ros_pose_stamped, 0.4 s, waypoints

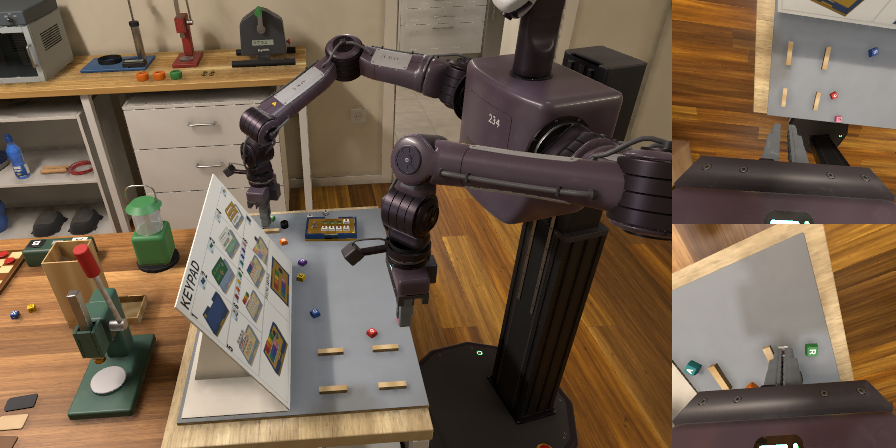R 562 -327 32, 0 0 -100, -45 -89 0, 3. L 408 270 189, 0 0 -100, -18 -98 0, 10. Base. Camera 668 855 800, -20 -81 -56, -96 26 -3
right_pose: {position: {x: 0.5622, y: -0.3274, z: 0.0322}, orientation: {x: 0.973, y: -0.233, z: -0.001, w: 0.001}}
right_gripper: {position: 0.0028}
left_pose: {position: {x: 0.4082, y: 0.2696, z: 0.1894}, orientation: {x: 0.996, y: -0.088, z: -0.002, w: 0.001}}
left_gripper: {position: 0.0096}
base: {forward: 0.0000, left: 0.0000, turn_left: 0.000}

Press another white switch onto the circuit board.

right_pose: {position: {x: 0.5617, y: -0.3270, z: 0.0369}, orientation: {x: 0.973, y: -0.233, z: 0.000, w: -0.001}}
right_gripper: {position: 0.0004}
left_pose: {position: {x: 0.4082, y: 0.2693, z: 0.1895}, orientation: {x: 0.996, y: -0.088, z: -0.002, w: 0.001}}
left_gripper: {position: 0.0098}
base: {forward: 0.0000, left: -0.0002, turn_left: 0.000}
